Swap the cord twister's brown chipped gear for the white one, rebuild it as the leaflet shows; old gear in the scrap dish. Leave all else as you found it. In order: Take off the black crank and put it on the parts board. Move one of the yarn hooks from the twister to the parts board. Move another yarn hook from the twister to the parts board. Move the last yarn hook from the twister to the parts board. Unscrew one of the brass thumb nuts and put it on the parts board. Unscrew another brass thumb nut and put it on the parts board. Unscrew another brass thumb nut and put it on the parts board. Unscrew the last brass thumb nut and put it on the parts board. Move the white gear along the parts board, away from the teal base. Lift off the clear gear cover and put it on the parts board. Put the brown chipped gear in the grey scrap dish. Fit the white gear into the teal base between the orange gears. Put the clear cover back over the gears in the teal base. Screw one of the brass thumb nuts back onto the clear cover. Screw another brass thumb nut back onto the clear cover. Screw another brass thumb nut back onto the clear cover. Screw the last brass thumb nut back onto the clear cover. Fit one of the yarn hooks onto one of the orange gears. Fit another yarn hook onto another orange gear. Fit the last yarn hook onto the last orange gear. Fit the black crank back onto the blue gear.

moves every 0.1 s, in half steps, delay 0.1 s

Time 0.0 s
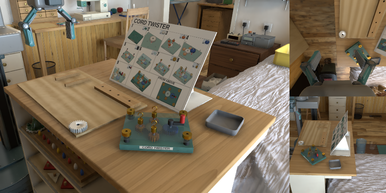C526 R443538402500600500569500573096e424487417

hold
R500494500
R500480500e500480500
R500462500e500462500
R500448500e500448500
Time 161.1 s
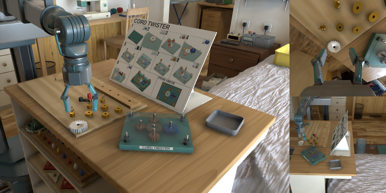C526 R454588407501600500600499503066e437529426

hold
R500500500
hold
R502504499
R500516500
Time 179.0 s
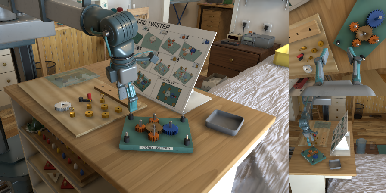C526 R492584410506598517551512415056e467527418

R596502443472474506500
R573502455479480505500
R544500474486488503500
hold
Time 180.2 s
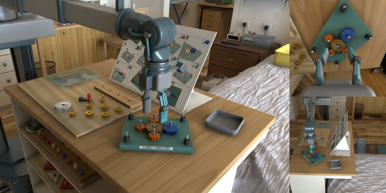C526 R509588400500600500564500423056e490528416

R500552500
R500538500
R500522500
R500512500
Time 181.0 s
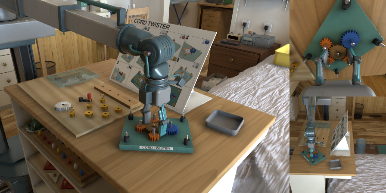C526 R509598400500600500564500423056e490538416

R500498500500500500460
R500500500500500500460
R500500500500500500490
R500500500500500500490
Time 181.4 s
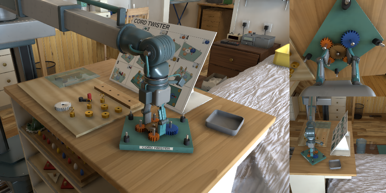C526 R509598400500600500564500423050e490538416

R500500500500500500490
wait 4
R500474500
R504448501
R526430508500508500500
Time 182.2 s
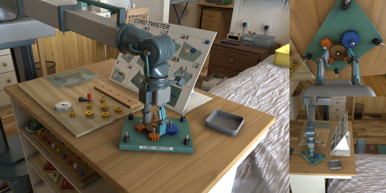C526 R509597400500600500564500423049e490537416

R553432517499518498500
R586456527499528498500
R606482535499534496500
R617500537499540496500
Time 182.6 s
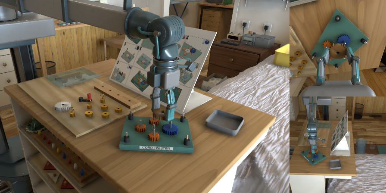C526 R517585402501600500557499418049e497527418

R622506540498542494500
R622506540498542494500
R622506540500542494500
R622506538500542494500
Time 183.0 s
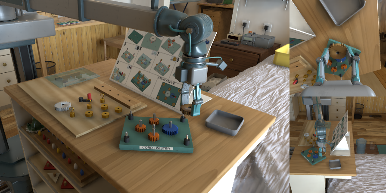C526 R538586409503600498535497406049e516528424

R617506537500540494500
R601504532501534496500
R577502526501528496500
R546502516
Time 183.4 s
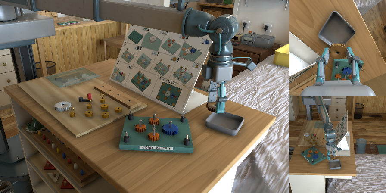C526 R559587416505600497511496401049e534529430

hold
R504500501
hold
hold
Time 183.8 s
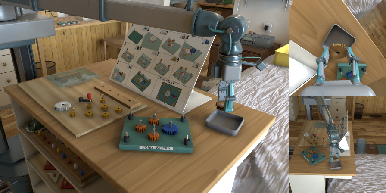C526 R565587418506600497504496400049e539529431

hold
hold
hold
R499500498
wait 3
R500520500500502500500
R502542499
R504562499
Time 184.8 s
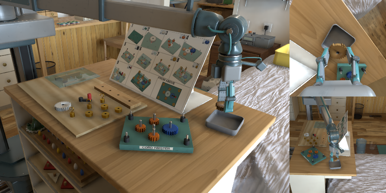C526 R565588417506600497504496400049e539529431

R504566499
R504554499
R502538499500500500510
R502520499500500500507
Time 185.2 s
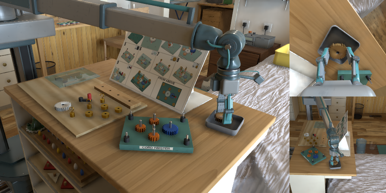C526 R566598417506600497503496400049e540539431

R500508500
hold
hold
hold
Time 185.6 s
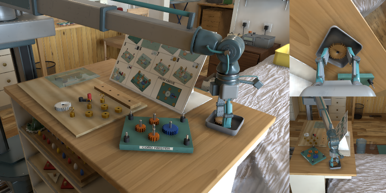C526 R566601417506600497503497400056e540542431

hold
hold
R500472500
R496444499
R480416497
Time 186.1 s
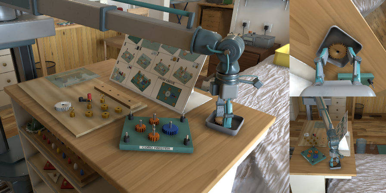C526 R566600417506600497503496400057e540541431

R456408490
R426430477501498502500
R399462468
R384490471501496502500
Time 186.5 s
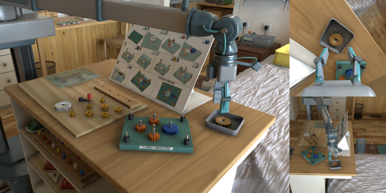C526 R559585415506600497503496400057e534527429

R375500483
R372504499499494503500
R370504510499494503503
R372504516501492502500
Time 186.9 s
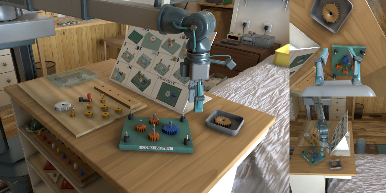C526 R537584412506600497506497400057e513526427

R371504520501492502500
R372504522501492502500
R373506526501494502500
R374506528501494502500
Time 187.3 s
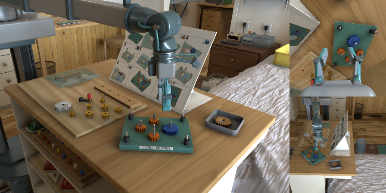C526 R514585415505600497511497401060e491527431

R373504530501494504500
R373504530501494504503
R373504532501494504500
R373504532501494502500
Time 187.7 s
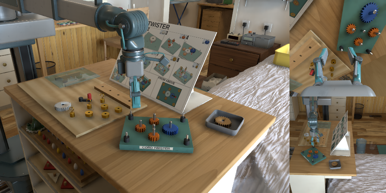C526 R492586420504600498514497401060e470527437

R376504533501494502500
R375504531501496502500
R375504531501496504500
R374504534501496504500
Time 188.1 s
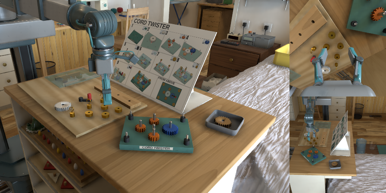C526 R469587426503600498518498402063e448528443

R375504536501496504503
R375504536
R379504534501498504500
R398502530
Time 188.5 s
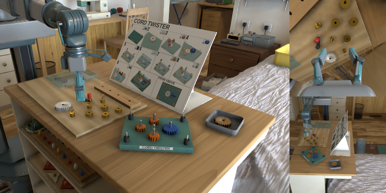C526 R447587432502600499520499402066e428528450

R421502524
R454502514
hold
hold
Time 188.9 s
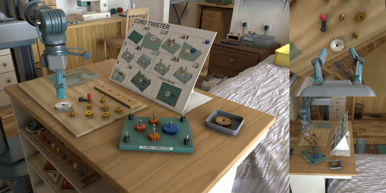C526 R431588437501600499521499402066e414528455

hold
R500516500503492501500
R500532500503486501500
R500550500500486500500
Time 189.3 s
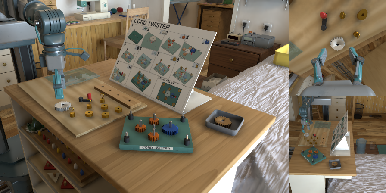C526 R431588437500600500522500402066e414529455

R500556500500492500500
R500550500
R500538500
R500522500
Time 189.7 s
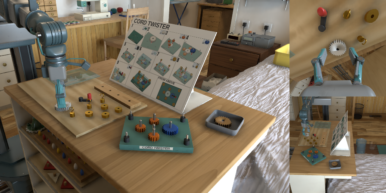C526 R431598437500600500528500404066e414536454

hold
R500504500
hold
R500500500500500500460
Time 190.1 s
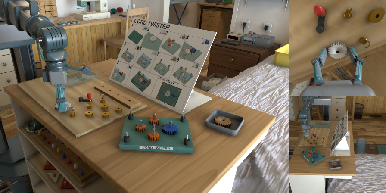C526 R431600437500600500528500404066e414539454

R500500500500500500460
R500500500500500500460
R500500500500500500460
R500500500500500500460
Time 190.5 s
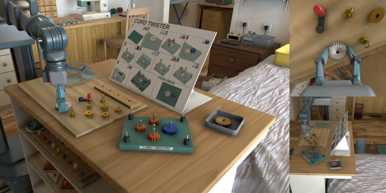C526 R431601437500600500528500404050e414539454

R500500500500500500490
R500500500500500500490
R500500500500500500490
hold
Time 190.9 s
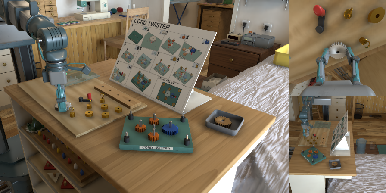C526 R431601437500600500528500404049e414539454

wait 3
R500472500
R504442499
R526420489500496500500
R553418477500490500500
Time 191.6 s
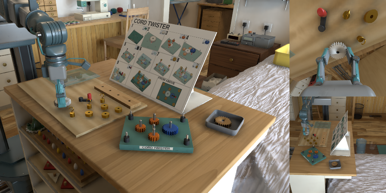C526 R431594436500600500528500404049e414535454

R585442459500484500500
R607470449500482500500
R620492443500480500500
R625498441500480500500
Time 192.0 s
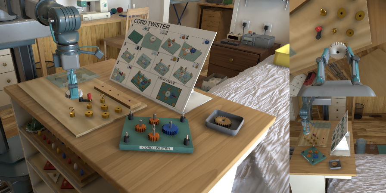C526 R446585429500600500537500407049e426526448

R624498441499480498500
R624498441499480498500
R624498443499482498500
R624500441500482500500
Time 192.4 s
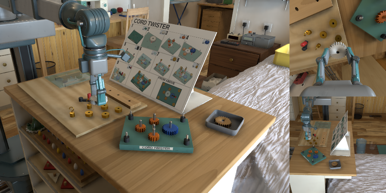C526 R468585419500600500548500412049e447526437

R624500441500482500500
R622498442500482500500
R622498442499482498500
R619498445499484498500
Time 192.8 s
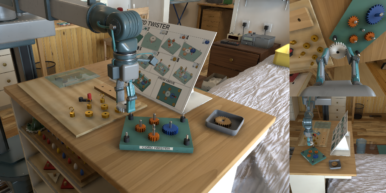C526 R490584408499600500557501418049e469526426

R602498453500486500500
R580498463500490500500
R547498477
hold
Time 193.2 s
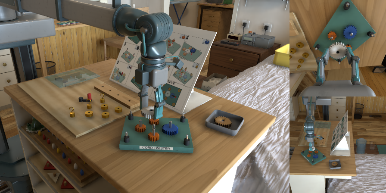C526 R508584400499600500564501423049e488526417

R506500498499498498500
R500500500
hold
R500504500
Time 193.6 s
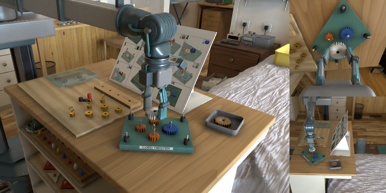C526 R509584400500600500565500424049e490526415

R500518500
R500534500
R500544500
R500542500
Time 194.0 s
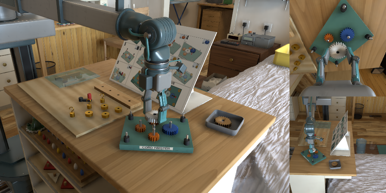C526 R509588400500600500565500424049e490528415

R500536500
R500532500
R500530500
R500528500
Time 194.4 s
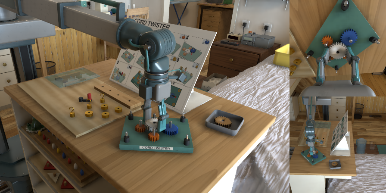C526 R509595400500600500565500424049e490535415

R500518500
hold
hold
R500500500500500500510
R500500500500500500509
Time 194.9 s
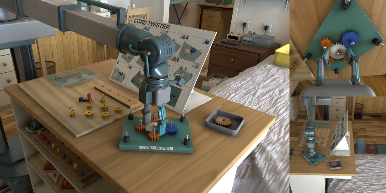C526 R509598400500600500565500424049e490538415

hold
hold
hold
hold
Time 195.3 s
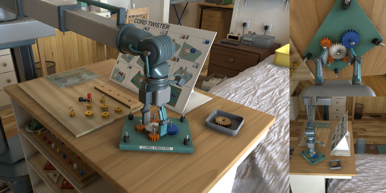C526 R509598400500600500565500424058e490538415

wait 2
R500474500
R496446501500502500497
R482422510504506499500
R461418522509510497495
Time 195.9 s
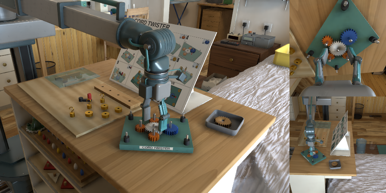C526 R509592400500600500564500423058e490534415

R431440539520518495500
R407468554525524493496
R394490565532528493500
R391496568532530493497
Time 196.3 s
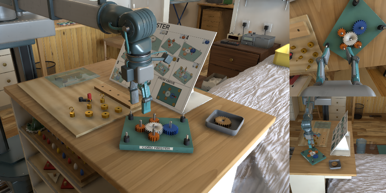C526 R496582407504599511555507417049e478525417

R390498567533530492500
R390498567534530494497
R390498567534530494500
R390500567535530496496
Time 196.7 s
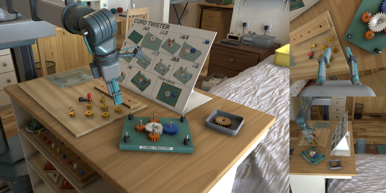C526 R477582419512595530539523411043e455526420

R390498567535532496500
R390498567535532496497
R390496567537530496500
R390498567537530497497
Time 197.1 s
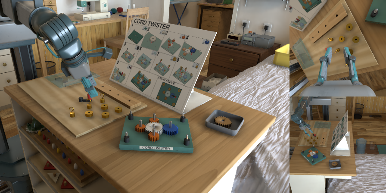C526 R457581431523586545523541411035e431529424

R392498566537530497500
R392496566539532497497
R392496566539532497500
R392496566542532498497
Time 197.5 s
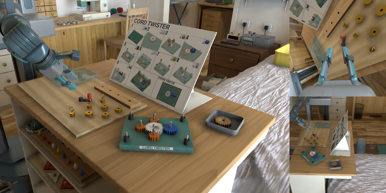C526 R437581443535573559507560421029e407535430

R392496566542534498500
R392498566544534497500
R393504570547534496497
R396510573550534497500
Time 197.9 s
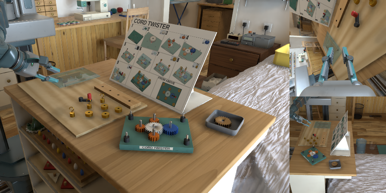C526 R418580455550556567494579439024e383542438

R404518576554534498500
R412526576556534497500
R430528567550528497500
R448524552540522499500
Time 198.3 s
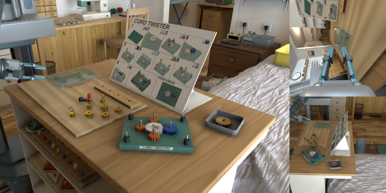C526 R401584468566531569486595471023e360554450

R471516532525512500500
R486508514
hold
R500500500
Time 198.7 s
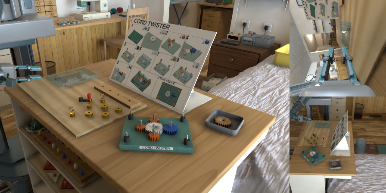C526 R396587474571520567485598486023e350563457

hold
R503504501
R506522504
R510542511
R516556516499500498500
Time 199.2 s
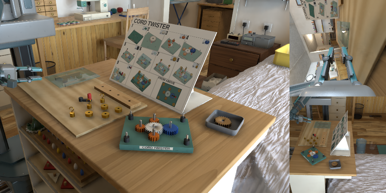C526 R396589474571520567485598486023e351564457

R519558517
R521544518
R523526522
R525510523
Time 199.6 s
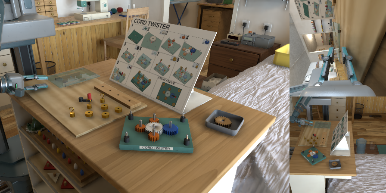C526 R399597477571520567486598486023e353572459

R523502522
R523502522
R520500521
R514500514
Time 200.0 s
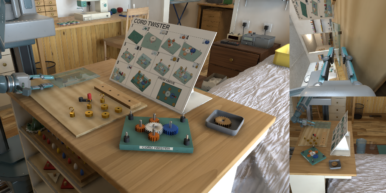C526 R404598481571520567486598486022e357573462

R506498506502500499500
R502492499505500496500
R499486496509500490500
R497486497
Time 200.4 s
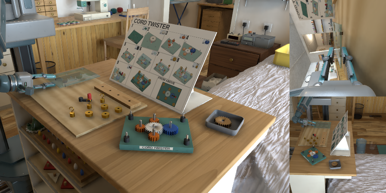C526 R405598482571518568487598488023e358573464

hold
hold
R500500500500500500477
hold
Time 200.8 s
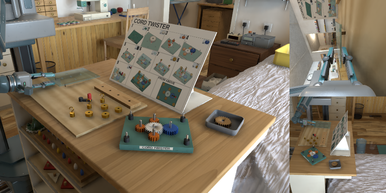C526 R405596482572514568490599490023e358574463

hold
hold
hold
hold
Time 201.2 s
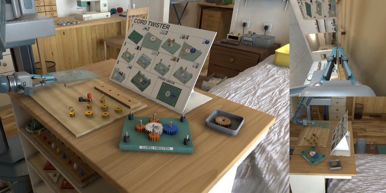C526 R405596482572514568490599490005e358574463

hold
hold
R504474499506502494500
R508446493511504488500
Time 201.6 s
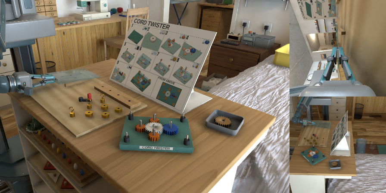C526 R405596482572514568490599491004e358574463

R524420472514510485500
R542416451514514485500
R565434430511518488500
R579458419506520492500
